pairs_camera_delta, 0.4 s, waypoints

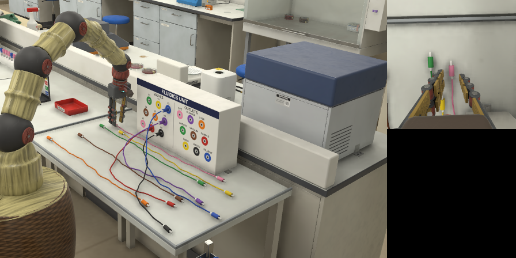R -347 -45 2211, -14 87 48, 72 -24 65, 36. Base. Camera 889, 4 -92 -39

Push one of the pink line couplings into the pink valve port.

position x=+0 y=+8 z=+5 rotation rx=+0.2 ry=-0.7 rz=-0.4 grip=-11 | base forward=+0 left=+0 turn_left=+0.0
